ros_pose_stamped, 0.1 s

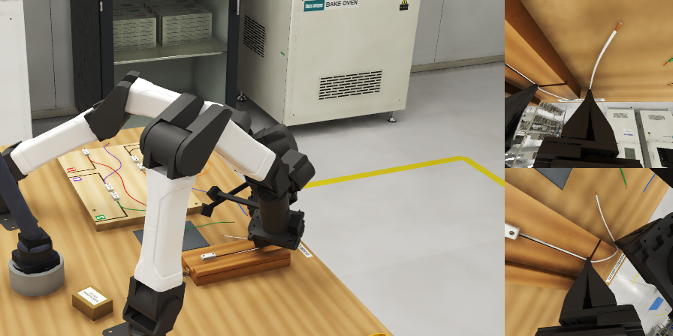R 402 -156 32, 35 25 -90, 76 49 43, 0. L 464 -112 14, 38 -30 -87, 62 78 0, 0. Camera -512 -1275 914, 56 70 -44, 80 -60 5
right_pose: {position: {x: 0.4021, y: -0.1556, z: 0.0316}, orientation: {x: 0.464, y: 0.857, z: 0.199, w: 0.097}}
right_gripper: {position: 0.0000}
left_pose: {position: {x: 0.4638, y: -0.1121, z: 0.0136}, orientation: {x: 0.319, y: 0.913, z: -0.083, w: 0.239}}
left_gripper: {position: 0.0000}

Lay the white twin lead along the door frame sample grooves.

right_pose: {position: {x: 0.4021, y: -0.1556, z: 0.0316}, orientation: {x: 0.464, y: 0.858, z: 0.198, w: 0.097}}
left_pose: {position: {x: 0.4624, y: -0.1108, z: 0.0148}, orientation: {x: 0.320, y: 0.914, z: -0.081, w: 0.235}}
